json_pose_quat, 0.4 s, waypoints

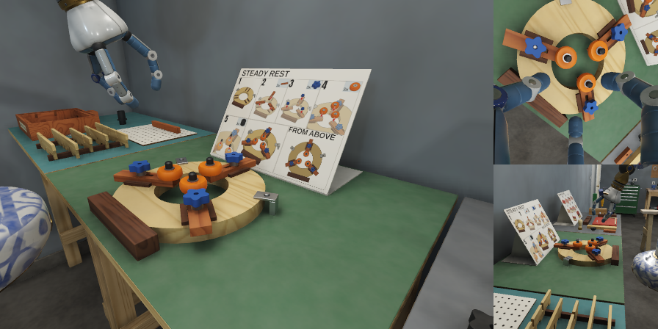R 401 -42 231, 39 -5 -92, 36 -91 20, 63, tips 0 -40 147, 34 20 147, -35 20 147. Base. Camera 191 -551 279, 65 67 -35, 71 -70 -1
{"arm": {"position": [0.401, -0.042, 0.231], "rotation": [0.066, 0.959, 0.200, 0.192], "gripper": 0.063, "thumb": [0.000, -0.040, 0.147], "index": [0.034, 0.020, 0.147], "middle": [-0.035, 0.020, 0.147]}, "base": [0.000, 0.000, 0.000]}

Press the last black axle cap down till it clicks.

{"arm": {"position": [0.378, -0.039, 0.231], "rotation": [0.074, 0.953, 0.199, 0.214], "gripper": 0.072, "thumb": [0.000, -0.044, 0.147], "index": [0.038, 0.022, 0.147], "middle": [-0.038, 0.022, 0.147]}}
